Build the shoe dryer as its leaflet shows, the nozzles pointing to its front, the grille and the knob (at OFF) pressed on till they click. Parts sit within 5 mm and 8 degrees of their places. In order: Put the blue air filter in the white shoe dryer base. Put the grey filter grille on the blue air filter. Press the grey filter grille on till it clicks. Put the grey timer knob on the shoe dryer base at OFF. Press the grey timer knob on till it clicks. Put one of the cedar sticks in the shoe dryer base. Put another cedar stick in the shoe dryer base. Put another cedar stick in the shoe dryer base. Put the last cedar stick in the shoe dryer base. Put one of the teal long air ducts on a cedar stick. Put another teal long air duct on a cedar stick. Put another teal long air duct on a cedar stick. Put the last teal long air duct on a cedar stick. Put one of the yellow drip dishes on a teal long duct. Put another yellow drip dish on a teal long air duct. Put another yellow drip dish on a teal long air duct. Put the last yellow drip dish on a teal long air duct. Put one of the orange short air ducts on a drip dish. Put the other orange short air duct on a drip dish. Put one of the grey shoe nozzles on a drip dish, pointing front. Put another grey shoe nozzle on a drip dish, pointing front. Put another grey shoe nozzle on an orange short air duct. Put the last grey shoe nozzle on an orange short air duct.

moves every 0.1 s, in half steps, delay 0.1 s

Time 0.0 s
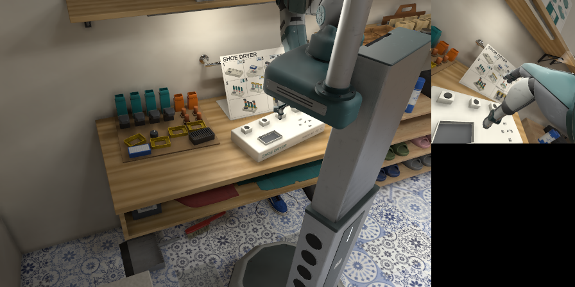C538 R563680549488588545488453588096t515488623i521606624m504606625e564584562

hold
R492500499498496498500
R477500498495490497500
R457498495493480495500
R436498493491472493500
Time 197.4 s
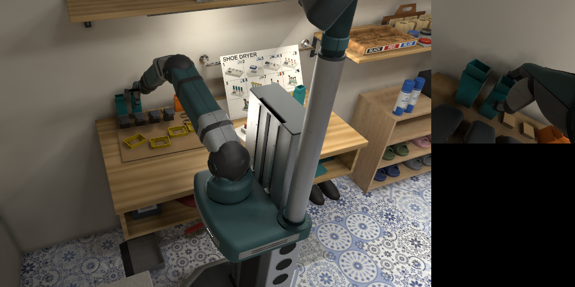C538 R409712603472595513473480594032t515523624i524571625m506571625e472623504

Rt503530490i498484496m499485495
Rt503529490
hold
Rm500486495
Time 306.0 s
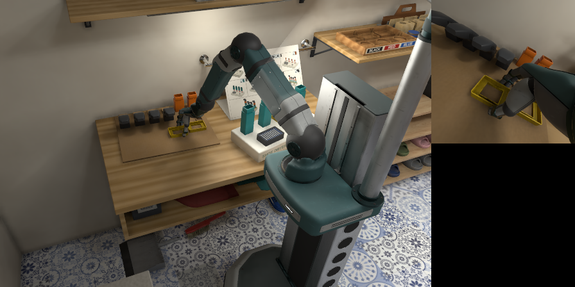C538 R464729572472595490468500595058t515509625i523582625m506583625e524608512

Rt500499500
Rt500504500i500499500
Rt500510499i500497500m500497499
Rt501515499i500495500m500495499
Rt501513499
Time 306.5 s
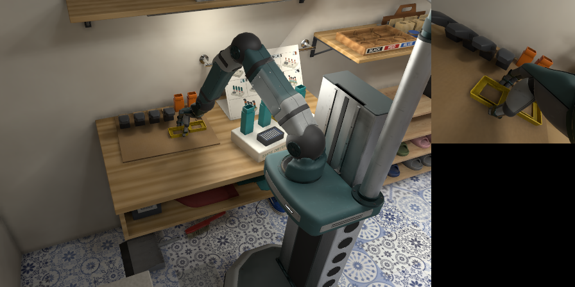C538 R464729572472595490468500595056t515510625i523581625m506581626e524608512

Rt501514499i500492499m500492499
hold
hold
R500482500
R500460500
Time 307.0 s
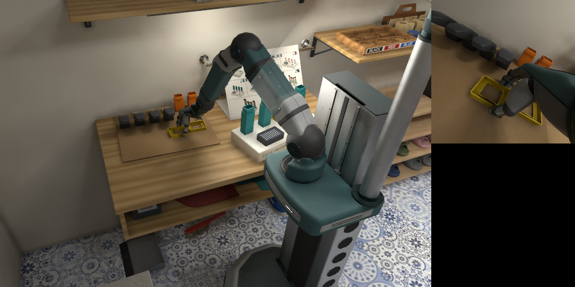C538 R464729572472595490468500595054t515511625i524580625m506580626e525607511

R500436500
R500422498
R492418491500498500500
R482434481500496502500
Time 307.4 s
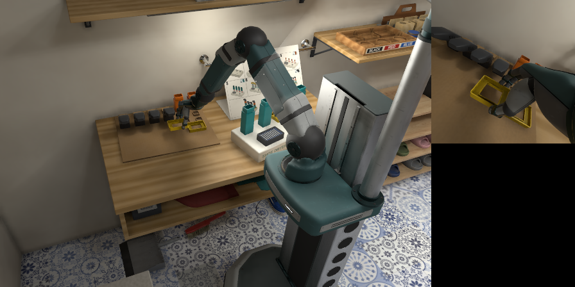C538 R464717572472595491468500595054t515511625i524580625m506580626e528601507

R466486469500494502500
R459542461498492502500
R466576469
R483580485
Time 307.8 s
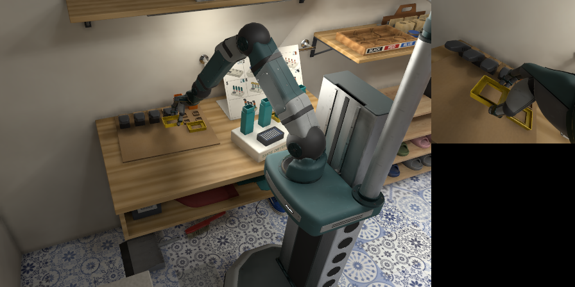C538 R458716565471595489464500593054t515511625i524580625m507580626e525601504

R495564495500498500500
R500544498
R500520498
hold
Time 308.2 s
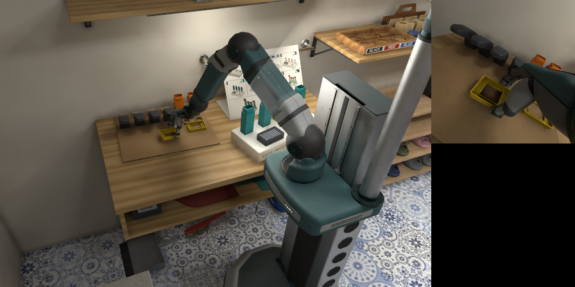C538 R457728564471595488463500593054t515511625i524580625m507580626e521607508

R500500500
hold
hold
R500504500
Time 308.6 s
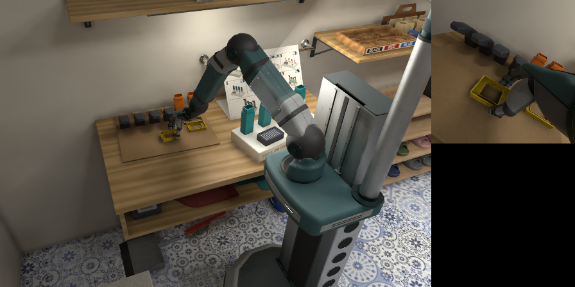C538 R456728564471595488463500593054t515511625i524580625m507580626e521607508

R500510500
R500510500
hold
hold
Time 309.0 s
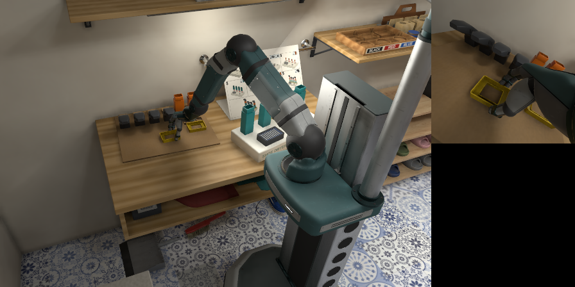C538 R456729564471595489463500593054t515511625i524580625m507580625e521608508

hold
hold
hold
Rt501507500i499496500m500496500
Rt501500500i500499500m500499500
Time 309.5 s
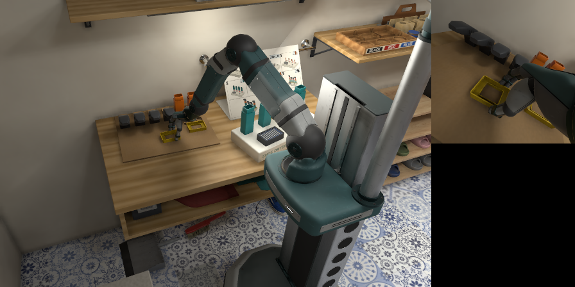C538 R456729564471595489463500593054t515511625i524580625m507580625e521608508

Rt500498500i500502500m500502500
Rt499496500i500504500m500505500
Rt499495500i500508500m500509500
Ri500506500m500509500
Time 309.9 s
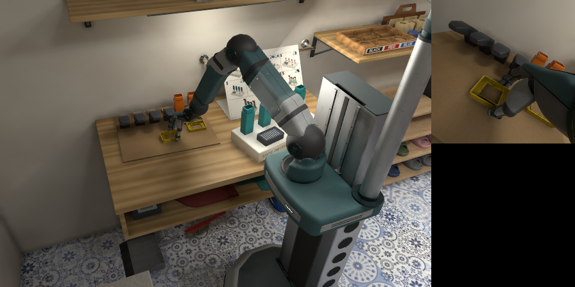C538 R457730564471595489463500593062t515506625i524584626m507583625e521608508

Rt500499500m499509500
Rt500501500m499507500
R500490500
R500470500
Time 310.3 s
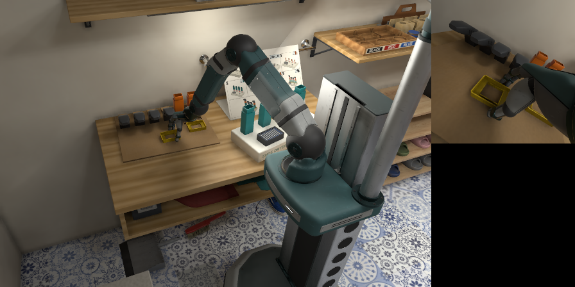C538 R457729564471595488463500593069t515505625i524588625m506591625e521608508

R500442500m500498500
R500416500m500496500
R495408497502498500500
R489414494506492497500
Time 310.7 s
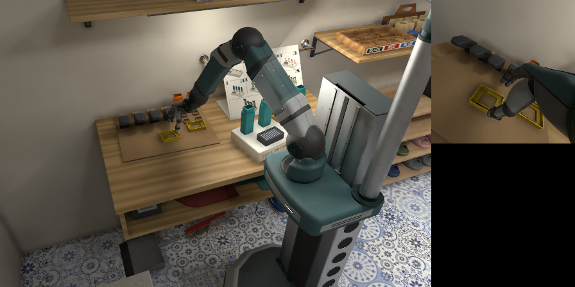C538 R456713564471595489462499593068t515505625i524588625m506589625e526598502

R478442490509484494500t500487500i500513500m500512500
R467484485515474491500
R458512483521468490500
R456516483521468490500
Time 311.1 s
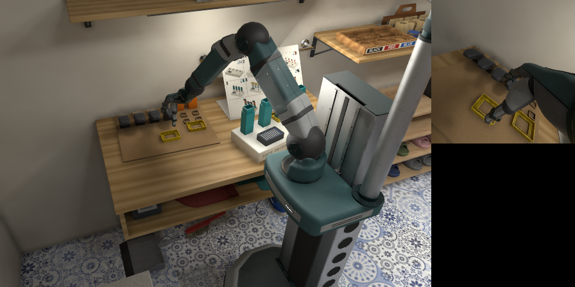C538 R452707562477597493450494586091t515494625i524600626m506599625e527596499

R458512481521468492500
R458510481523470492500
R458512479523470492500
R458510481523470492500
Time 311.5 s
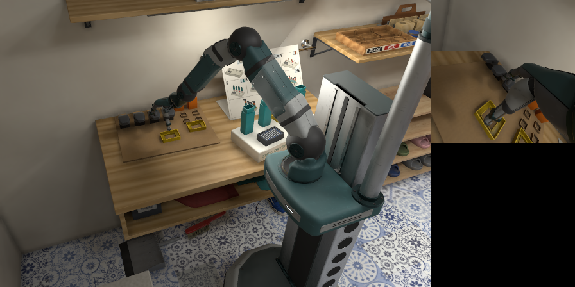C538 R443710559484599505430485570093t515493624i524601625m506601625e522599499

R460512479523470490500
R460512479523470490500
R458512479523470492500
R458512479525470492500
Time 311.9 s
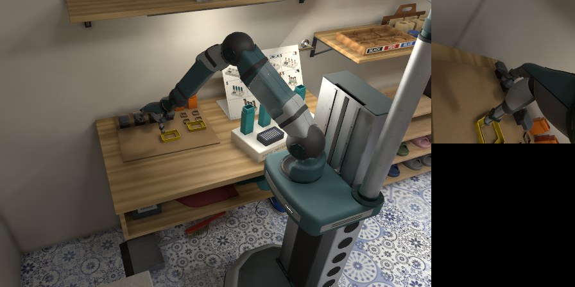C538 R433713555488597521414480547093t515493624i524601625m506601625e516604497

R458510479525470492500
R460512479525472492500
R460512479525472494500
R460512479525472494500
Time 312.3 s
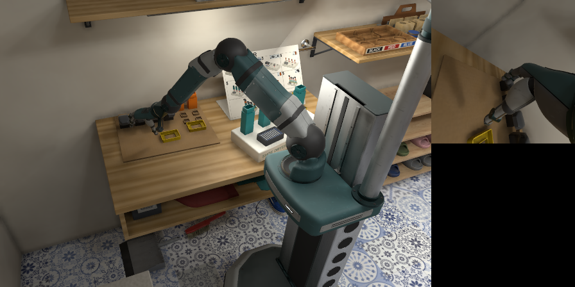C538 R426715551489593534406479526093t515493624i524601625m506601625e512607496

R458512479527472493500
R460514479527472493500
R460512479527474493500
R460512479527474493500
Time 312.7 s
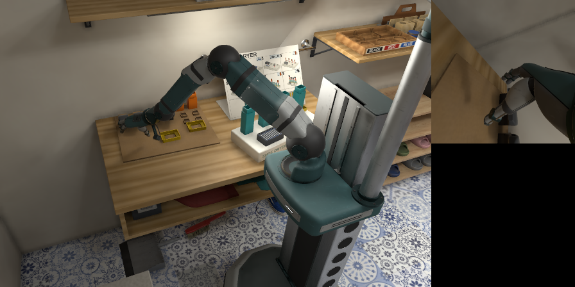C538 R416717547484584551402482499093t515493624i524601625m506601625e506612494

R460512481527474493500
R462514480527476493500
R469512483524480496500
R476508488516486497500
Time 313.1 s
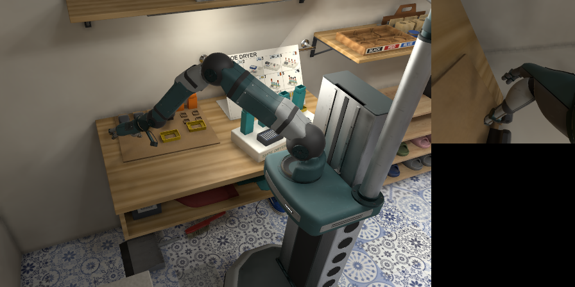C538 R408719544479575563403489480093t515493624i524601625m506601625e502617493

R486504492510492498500
hold
hold
hold
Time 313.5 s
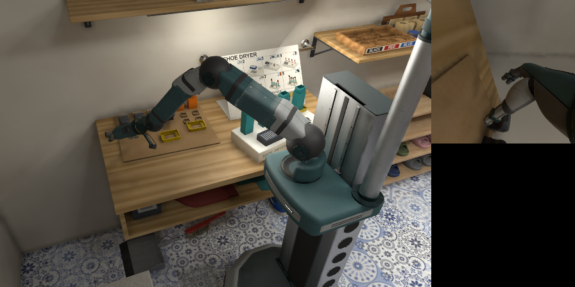C538 R406720543476571566404491474093t515493624i524601625m506601625e501619492

B497500500
B487500500
B473500500
B459500500
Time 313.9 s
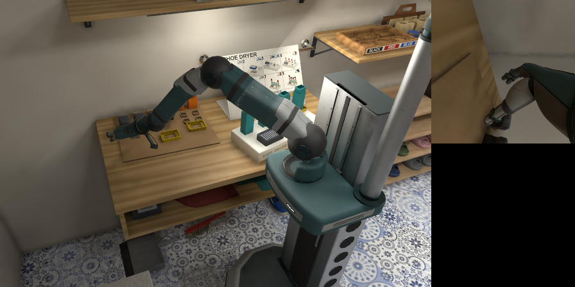C538 R410720545476571566404491475093t515493624i524601625m506601625e506619494

B448500500
B441500500
B439500500
B442500500
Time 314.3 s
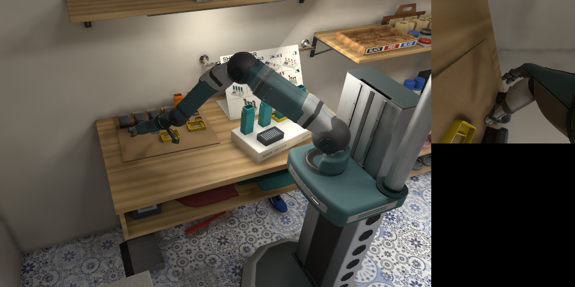C538 R433720554476571566404491475093t515493624i524601625m506601625e528619503

R498502498 B448500500
B456500500
B468500500
B483500500
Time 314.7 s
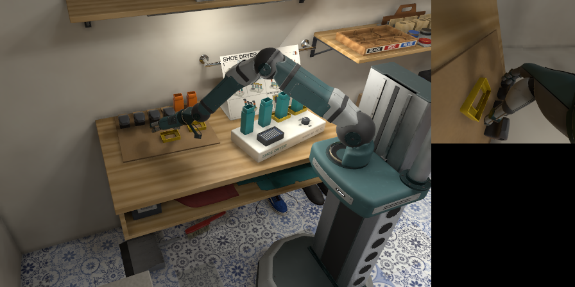C538 R451720561476571566404491475093t515493624i524601625m506601625e546619510

hold
hold
hold
hold
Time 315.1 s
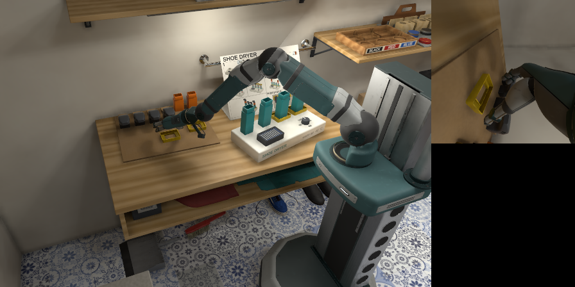C538 R452720561476571566404491475093t515493624i524601625m506601625e547619510

hold
hold
R500520500498500498500
R502538498496502499500
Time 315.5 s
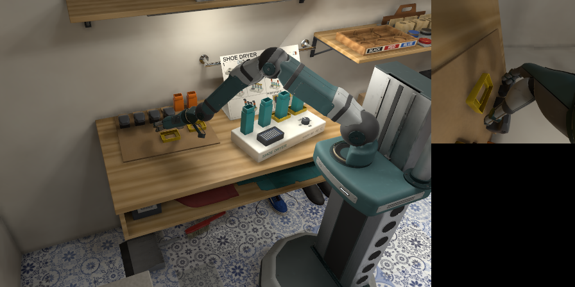C538 R452720561476571566404491475093t515493624i524601625m506601625e547619510

R500544498
R500538500
R500522500
R500508500
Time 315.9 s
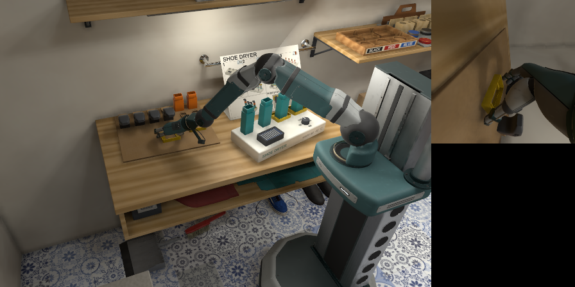C538 R452729561477573565403491476093t515493624i524601625m506601625e544625512

hold
Rt500505500i500494500m500494500
Rt500510500i500490500
Ri500496500m500494501
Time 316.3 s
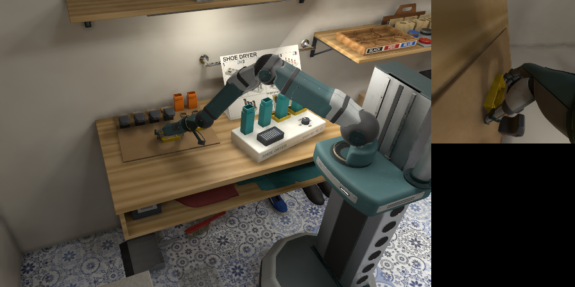C538 R452729561477573565403491476082t515498625i524594626m506596625e544625512

Rt500503499i500496499m500495500
Rt500500501i500498500m500498500
Rt500505501i499495501m500497500
Rt500512501i499495501m500496500
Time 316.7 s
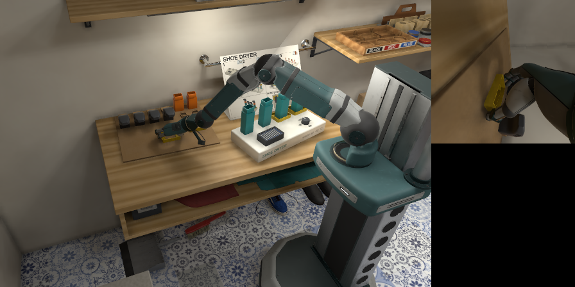C538 R452729561477573565403491476078t515500625i524593625m506592625e544625512

Ri499494501
Rt501512500i500491500m500495499
hold
hold
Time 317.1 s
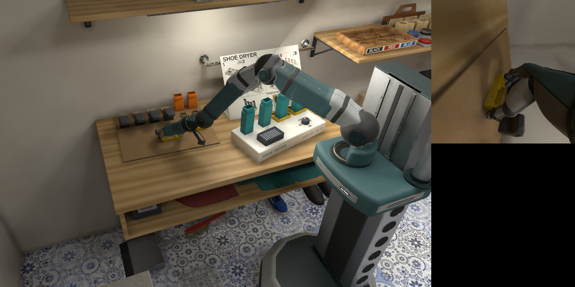C538 R452729561477573565403491476075t515502625i524593625m506590625e544625512

Rm500495500
hold
R500496500
R500482498
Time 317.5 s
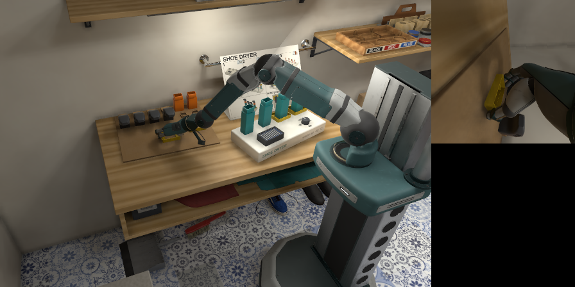C538 R452729561477573565403491476075t515501625i524592625m506590625e544625512

R499464494
R488448478500496498500
R475438460500492498500
R468434447500490500500
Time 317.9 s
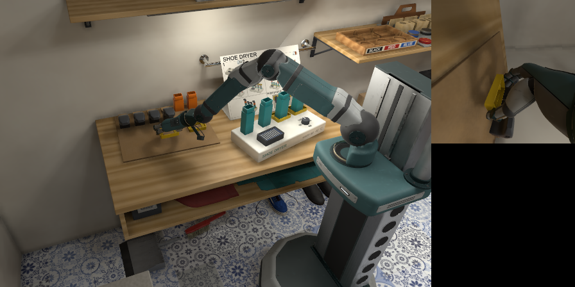C538 R449719557475573564404492473075t515501625i524592625m506590625e546618508

R465432441500490500500
R463432437500490500500
R462432436500490500500
R462432436500490500500
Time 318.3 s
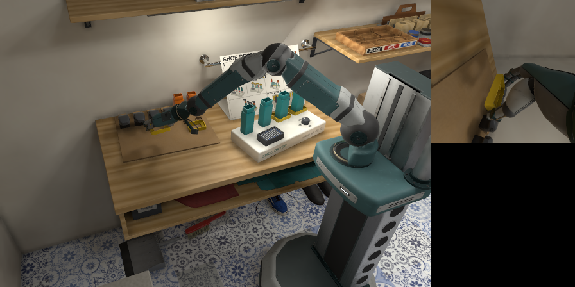C538 R442706545471573562406491466075t515501625i524592625m506590625e548613503

R462432436500488500500
R462432436500490500500
R463432437500490500500
R463436439500490500500
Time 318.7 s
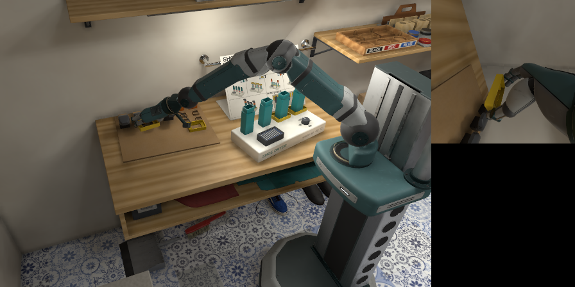C538 R433690530465573559410491458075t515501625i524592625m506590625e550606495

R468442447500490500500
R475456460
R483470473500496502500
R491486485
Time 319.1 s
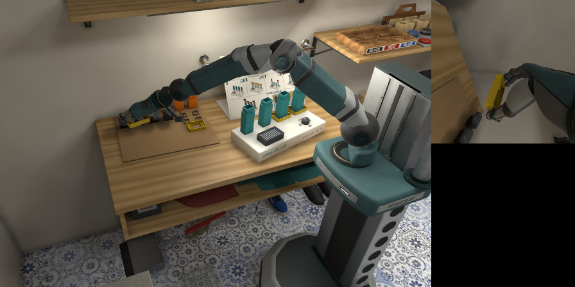C538 R428680521462573557412491453075t515501625i524592625m506590625e550605491

R497494494
R500500498500500500500
hold
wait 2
B498500500
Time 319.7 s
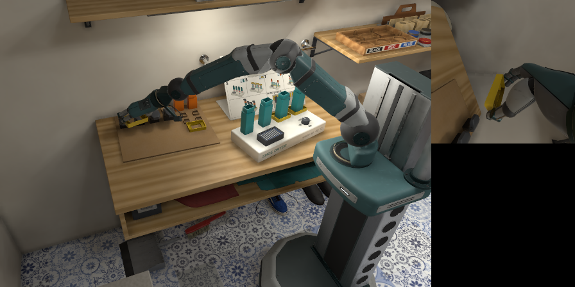C538 R427679521462572557412491453075t515501625i524592625m506590625e550605491

B493500500
B486500500
Rt502513501i499492501 B478500500
B470500500
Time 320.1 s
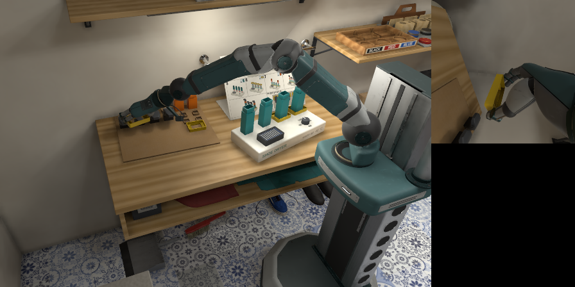C538 R430680522462572557412491453075t515501625i524592625m506590625e553605492

B463500500
B456500500
B451500499
R502498500 B445500499
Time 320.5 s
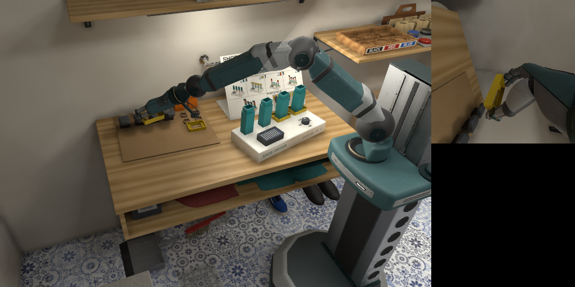C538 R447680528462572557412491453075t516501625i524592626m506590625e572605499

B441500499
B436500500
B433500500
Rt500513500 B430500500
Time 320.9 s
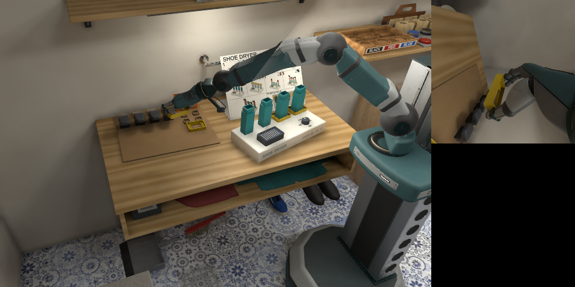C538 R471679538462572557412491453075t516501625i524592626m506590625e597605509

B428500499
B428500499
B428500499
B429500500
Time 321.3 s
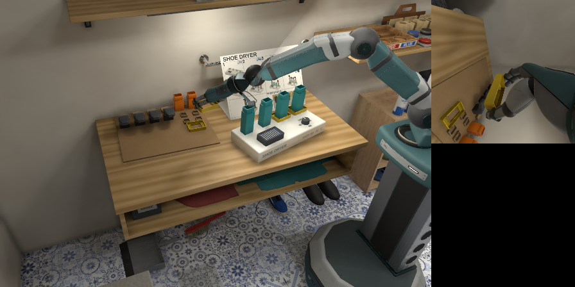C538 R500679550462572557412491453075t516502625i524593626m506590625e626605521

B430500500
B433500500
B436500499
B440500499
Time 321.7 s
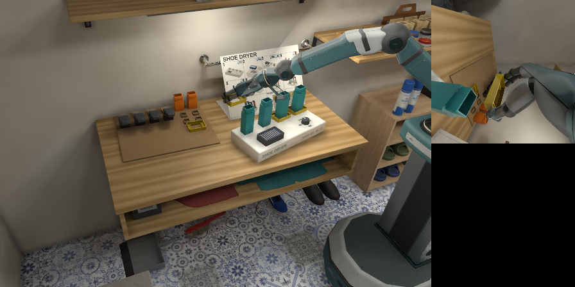C538 R528679561462572557412491453075t516502625i524593626m506590625e654605532

Rt499512501 B445500500
B451500500
B457500500
B463500499
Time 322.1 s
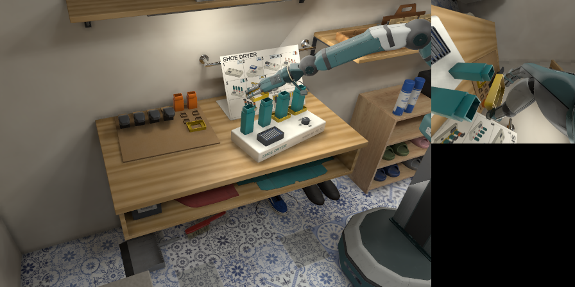C538 R549679569462572557412491453075t515501625i524592626m506590625e674605540

B470500500
B477500500
B485500500
B493500500
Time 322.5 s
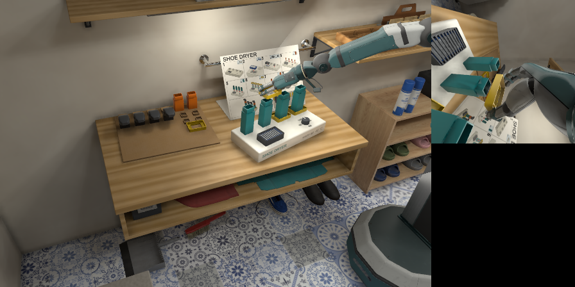C538 R560679574462572557412491453075t515501625i524592626m506590625e682605543

hold
hold
hold
Rt501513500
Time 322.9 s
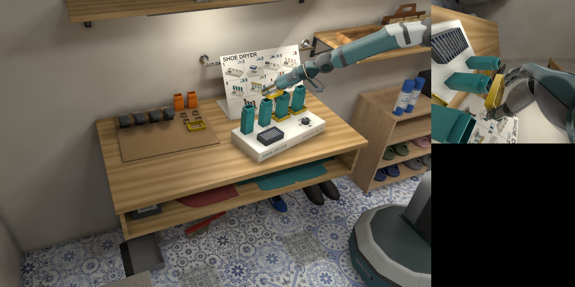C538 R561680574462572557412491453075t515501625i524592626m506590625e684605544

hold
hold
hold
R491508493500498502500
R480518487
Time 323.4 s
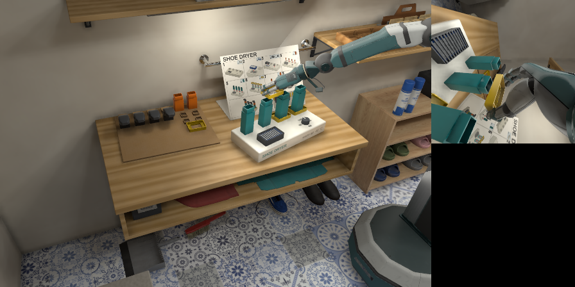C538 R561679574462572557412491453075t515501624i524592626m506590625e683605543

R475530486500498502500
R477536486500498502500
R488536490500498502500
R495530495
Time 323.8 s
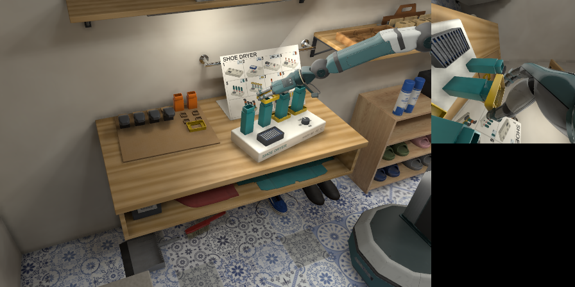C538 R557685572460572557413490452075t515502624i524592626m506590625e680610543

R500518500
Rt502513501
hold
hold
